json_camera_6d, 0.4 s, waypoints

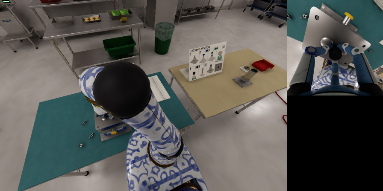R -221 121 655, 1 58 81, 94 -29 20, 14, tips 0 -15 146, 12 7 145, -14 8 145. Base. Head -20 54. Camera 809, 0 -58 -81
{"arm": {"position": [-0.221, 0.121, 0.655], "rotation": [-0.347, -0.763, 0.545, 0.938, -0.286, 0.197], "gripper": 0.014, "thumb": [0.000, -0.015, 0.146], "index": [0.012, 0.007, 0.145], "middle": [-0.014, 0.008, 0.145]}, "base": [0.000, 0.000, 0.000], "head": [-0.351, 0.951]}

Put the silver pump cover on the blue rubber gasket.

{"arm": {"position": [-0.224, 0.125, 0.659], "rotation": [-0.347, -0.763, 0.545, 0.938, -0.286, 0.197], "gripper": 0.000, "thumb": [0.000, -0.005, 0.140], "index": [-0.001, -0.001, 0.138], "middle": [-0.003, 0.000, 0.138]}, "base": [0.000, 0.000, 0.001], "head": [-0.350, 0.951]}
